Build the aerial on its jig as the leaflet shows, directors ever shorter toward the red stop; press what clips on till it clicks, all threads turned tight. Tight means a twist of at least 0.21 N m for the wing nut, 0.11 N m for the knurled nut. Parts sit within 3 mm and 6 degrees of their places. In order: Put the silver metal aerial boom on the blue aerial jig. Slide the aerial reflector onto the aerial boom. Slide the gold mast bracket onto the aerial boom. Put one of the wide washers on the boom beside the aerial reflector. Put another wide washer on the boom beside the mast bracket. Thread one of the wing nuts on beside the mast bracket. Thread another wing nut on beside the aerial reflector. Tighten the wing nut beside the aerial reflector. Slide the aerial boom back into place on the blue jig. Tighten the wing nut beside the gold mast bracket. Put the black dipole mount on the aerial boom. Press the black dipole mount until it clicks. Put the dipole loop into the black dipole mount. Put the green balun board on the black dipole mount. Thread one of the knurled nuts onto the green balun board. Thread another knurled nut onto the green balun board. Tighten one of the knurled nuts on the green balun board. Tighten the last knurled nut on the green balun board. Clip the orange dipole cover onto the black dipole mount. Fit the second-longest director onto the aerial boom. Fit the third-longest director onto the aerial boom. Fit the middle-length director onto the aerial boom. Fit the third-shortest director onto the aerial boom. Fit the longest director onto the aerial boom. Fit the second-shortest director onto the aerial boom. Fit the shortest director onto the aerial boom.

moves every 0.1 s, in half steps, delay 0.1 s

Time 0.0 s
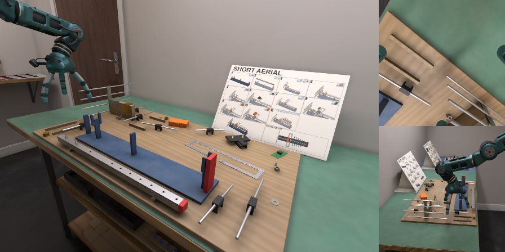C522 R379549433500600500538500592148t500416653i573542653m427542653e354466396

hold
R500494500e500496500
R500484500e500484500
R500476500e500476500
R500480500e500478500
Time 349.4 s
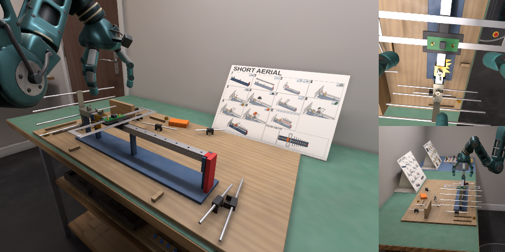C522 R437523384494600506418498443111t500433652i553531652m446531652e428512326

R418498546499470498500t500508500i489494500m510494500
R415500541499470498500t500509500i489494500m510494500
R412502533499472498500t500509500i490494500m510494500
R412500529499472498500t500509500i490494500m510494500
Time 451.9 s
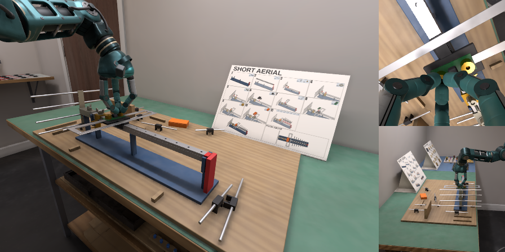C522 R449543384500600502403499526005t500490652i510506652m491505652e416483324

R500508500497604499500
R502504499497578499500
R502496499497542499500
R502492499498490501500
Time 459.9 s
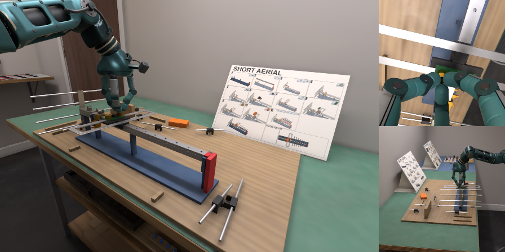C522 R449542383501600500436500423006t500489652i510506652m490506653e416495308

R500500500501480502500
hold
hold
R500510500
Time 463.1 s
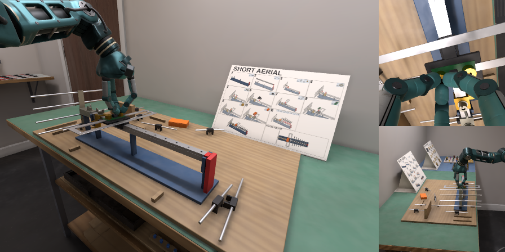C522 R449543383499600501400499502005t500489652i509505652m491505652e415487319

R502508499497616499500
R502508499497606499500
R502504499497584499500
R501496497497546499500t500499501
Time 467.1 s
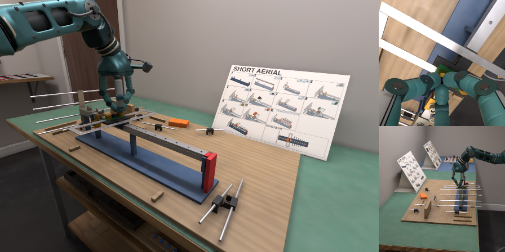C522 R449542384500600500443501418005t500490652i509505652m491505652e416495307

R502514499
R500522500
R500522500
R500524500m500500501
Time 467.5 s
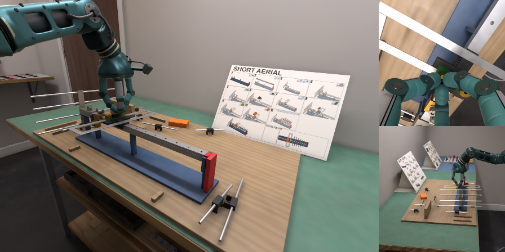C522 R449544383501600501443501418005t500490652i509505652m491505652e417495307

R500526500t500499500i500500501
R500526500497516502500
R500526500497558502500
R500526500497596502500
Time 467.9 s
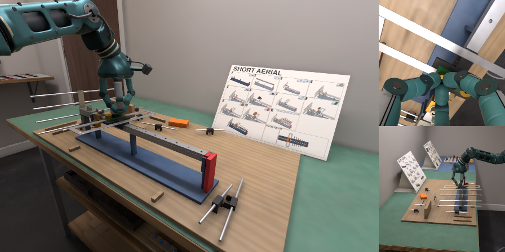C522 R449544383500600501431501428005t500489652i509505652m490506652e416494309

R500526500498618501500i501500502m500500502
R498526501498624501500
R499526503497626499500
R501526502496624500500
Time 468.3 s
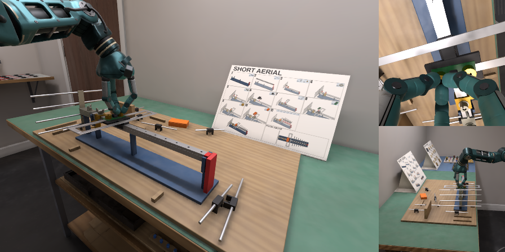C522 R448544383499600502400499493005t500488652i508505652m491505652e415490317

R503524501496608500500t500501500i502501502
R503526498496590500500t500500501
R503526501498578501500
R503526498498552501500
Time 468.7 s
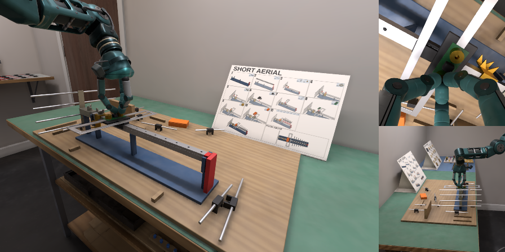C522 R449544384500600501425499566004t500490652i510506653m492505653e419472334

R501524497m498501501
R500508496496506500500
R500494496497498499500t500497502
R501490497498462501500m498501501
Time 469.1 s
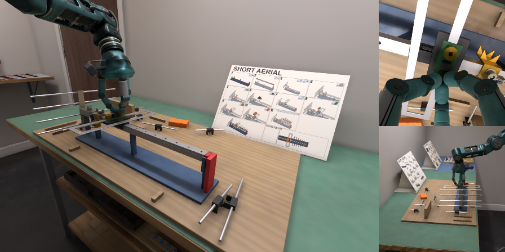C522 R449543384500600500431500572006t500489653i510506653m491505653e420471334

R501490497500420500500t500499500m499500500
R497494495500392500500t500501499i499500499m500500499
R497498495500382500500
R501500497500378500500
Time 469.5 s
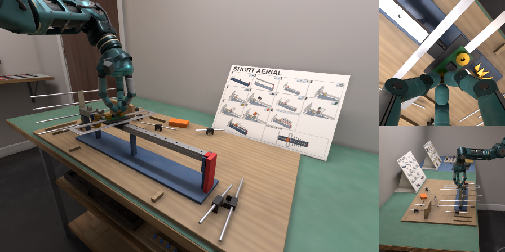C522 R449542384500600500403500523006t500489653i510506653m490506653e416482325

R503502501502380499500
R503510501502414499500
R502522499502460499500
R499526498
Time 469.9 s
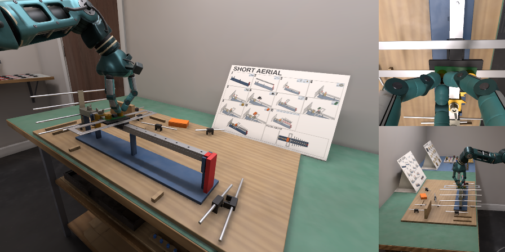C522 R449543384500600500412500453006t500489652i510506653m490506652e415493312

R499524498500500500500
R499526498
R499524498498504501500m501500501
R499524498497536502500
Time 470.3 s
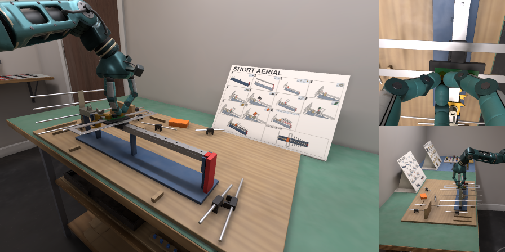C522 R449544384501600502412502453006t500489652i510506652m490506652e415493312

R499526498497582502500
R500526500497614502500i499500501
R501526502498624501500
R503524501496614500500
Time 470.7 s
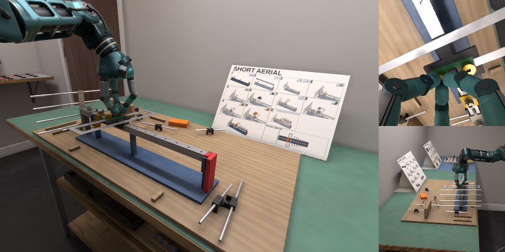C522 R449544384500600502402500519005t500490652i509505652m491505652e416484323

R502524499496596500500m500500502
R500526500498584501500
R502526499497562499500t500498501
R502526496496534500500t500498501i501500501m499501501
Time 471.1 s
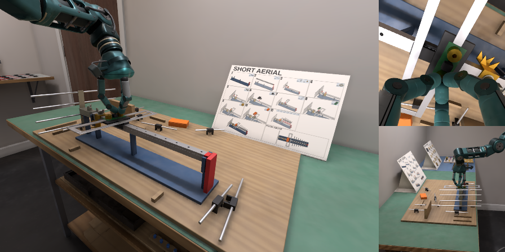C522 R449544384501600502428499570004t500490652i509505652m492505653e420470335

R502514496t500491501i506504501m492505501
R501496494t500487502i510506502m487507501
R501486494t500485502i512507502m486508501
R501480497t500495500i507504501m493504500
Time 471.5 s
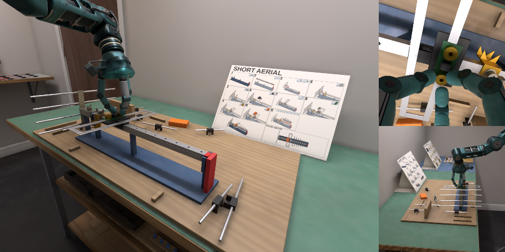C522 R449543384500600500432500573022t500480653i516509653m484509653e420470335

R500480496t500501499i501500499m500500499
R498480497t500503499i498499499
R499484498t500503500
R501488502
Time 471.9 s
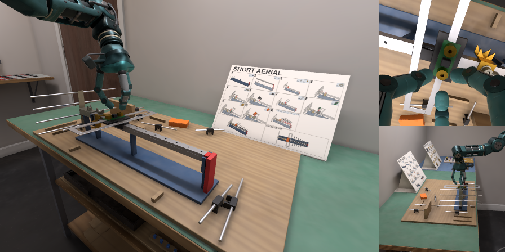C522 R449539383500600500432500573027t500478652i519511653m481511652e420472333

R501494502
hold
hold
R502498499500498500500t500499500
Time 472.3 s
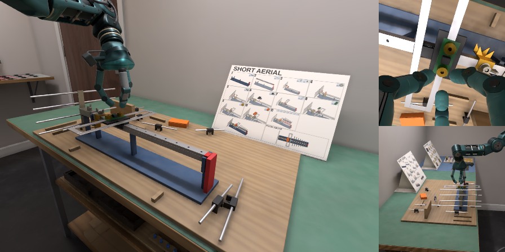C522 R449538384500600500432500573025t500480653i518510653m482511652e420472333

R507500500500492500500t500494500i505503500m495503500
R515500505500484500500t500488500i510506500m491505500
R521500508500476500500t500484500i514508500m487508500
R526500507500470500500t500485500i514508500m486508500
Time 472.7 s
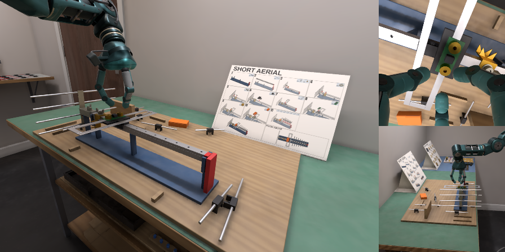C522 R451538384500600500426500568040t500471653i524514653m476514652e420472333

R528500506500466500500
R529500508502466499500m495503500
R530500510502466499500
R530504507500468500500
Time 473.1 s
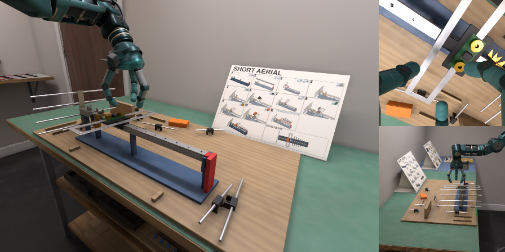C522 R457538386500600500411500545066t500459653i536521653m465520652e422473332

R526510505500472500500
R522518505502476499500
R517524504502480499500
R511522503500486500500
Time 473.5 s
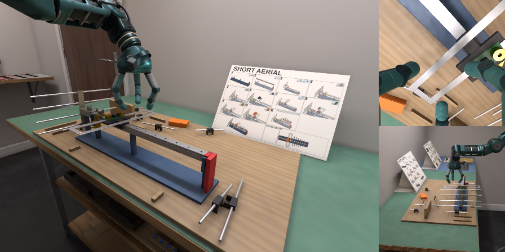C522 R462540387500600500405500530066t500459653i536521653m465520652e424474331

R506514501500492500500
hold
hold
hold
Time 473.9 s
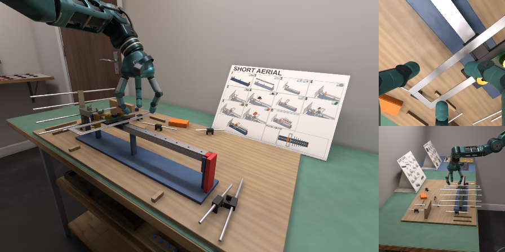C522 R463543387500600500403500525066t500459653i536521653m465520652e424474331

hold
hold
R501500502
R502498503
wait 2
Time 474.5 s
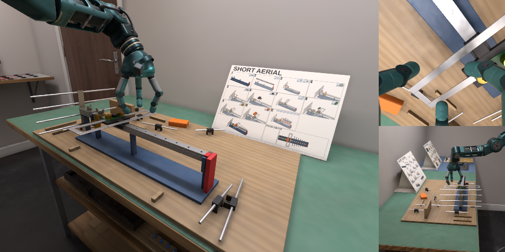C522 R463542388500600500403500525066t500459653i536521653m465520652e424473331

hold
B503500500
B513500500
B526500500
B540500500
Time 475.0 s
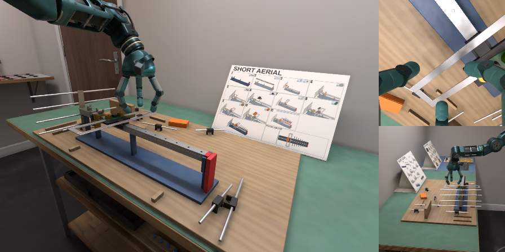C522 R465542390500600501403500525066t500459653i536521653m465520652e427473335

B551500499
B559500499
B563500499
B564500499
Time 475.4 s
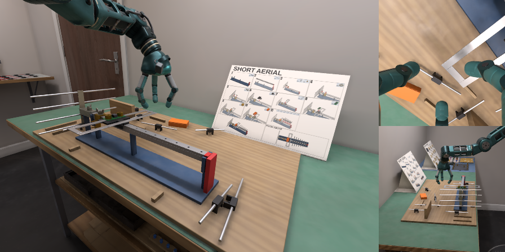C522 R476542406500600500403500525066t500459653i536521653m465520652e437473349

B561500499
B555500499
B546500500
B535500500
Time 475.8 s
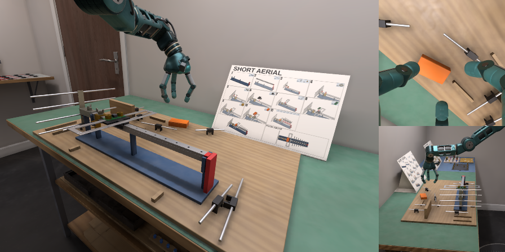C522 R490543427500600500403500525066t500459653i536521653m465520652e451473370

B520500500
hold
hold
hold
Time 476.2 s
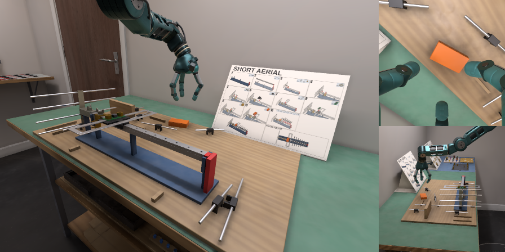C522 R496543435500600500403500526066t500459653i536521653m465520652e457473378

hold
hold
hold
hold
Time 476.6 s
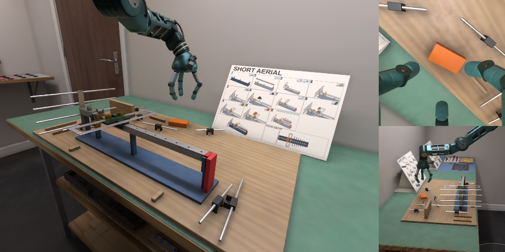C522 R496542434500600500403500526066t500459653i536521653m465520652e456473378

hold
R498498497
hold
hold
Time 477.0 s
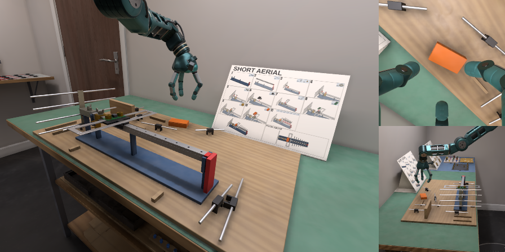C522 R495542434500600500403500526066t500459653i536521653m465520652e457473377

R501508502e500506500
R501520502e500520500
R500536500e500536500
R499548498e501542502
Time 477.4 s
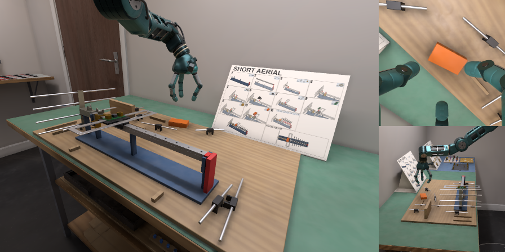C522 R496546434500600500403500526066t500459653i536521653m465520652e457477378

R500554500e501540502
R501550502e501540502
R501544502e500544500
R500542500e500546500
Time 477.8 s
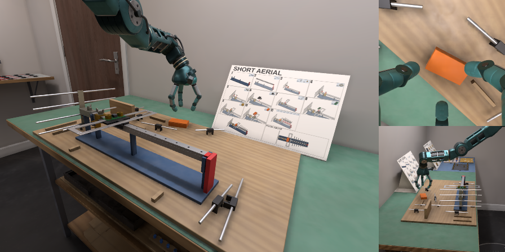C522 R495555434500600500403500525066t500459653i536521653m465520652e457483378

R499542498e500544500
R500536500e499544498
R500524500e499542498
R500510500
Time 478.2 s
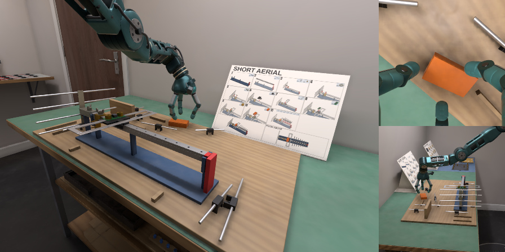C522 R496564434500600500403500526066t500459653i536521653m465520652e457492378

hold
hold
hold
hold
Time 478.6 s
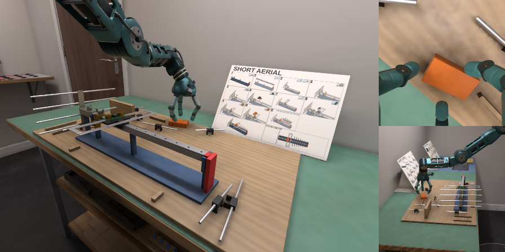C522 R496565434500600500403500526066t500459653i536521653m465520652e456495378

R497514502500498500500
R495526503500496500500
R497528502
R499522503
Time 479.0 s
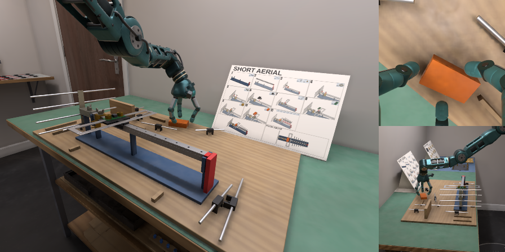C522 R495567434500600500403500524066t500459653i536521653m465520652e456494378

R500518500
R500512500
R500506500
hold
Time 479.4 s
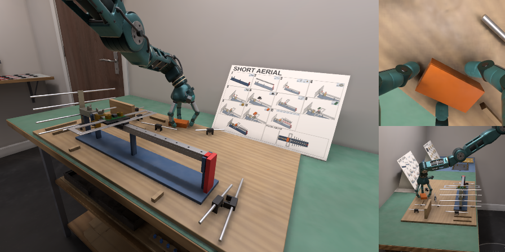C522 R495571435500600500403500524066t500459653i536521653m465520652e457492380

hold
Rt500504500i497498500m502499500
Rt500506500i495497500m504498500
Rt500506500
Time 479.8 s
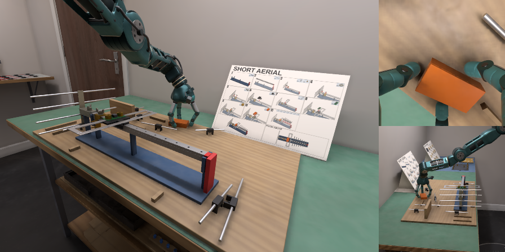C522 R495572435500600500403500524061t500462653i534519653m466520652e457491380

Rt500506500i495497500m504498500
Rt500506500i495497500m504498500
Rt500506500i495497500m504498500
Rt500506500i495497500m504498500
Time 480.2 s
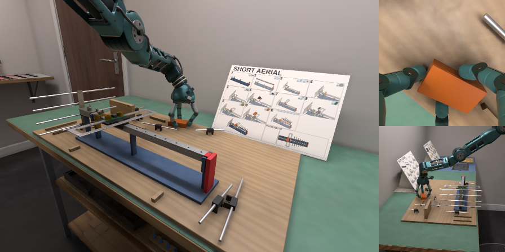C522 R495572435500600500403500524050t500469653i529517653m470517652e457491380

Rt500507497i492495497m508496497
Rt500518492i477487489m523487490
Rt500528486i465480478m536479479
Rt500528485i462478474m538478476
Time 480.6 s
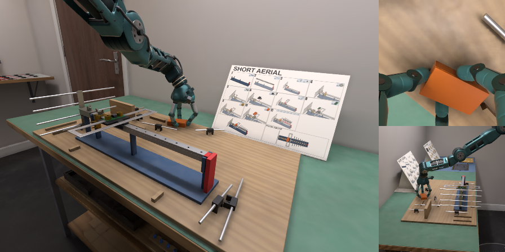C522 R495572435500600500403500524042t500475651i527515652m472516652e457491380

hold
Ri462479475
Rt500525487i462479475
Ri462479475m538479476
R500496500
R499474498500498500500
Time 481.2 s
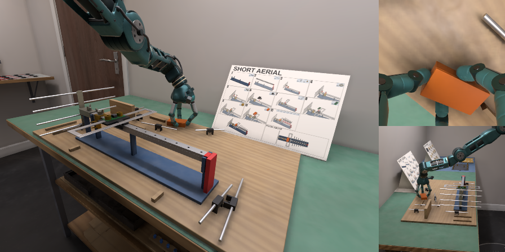C522 R495572435500600500403500524042t500475651i526515652m472516651e457492380

R492452495500496500500i462480475m538480476
R482438486500490500500i462480475m538480476
R469434477498482501500i462480475m538480476
R460432471498476501500i462480475m538480476
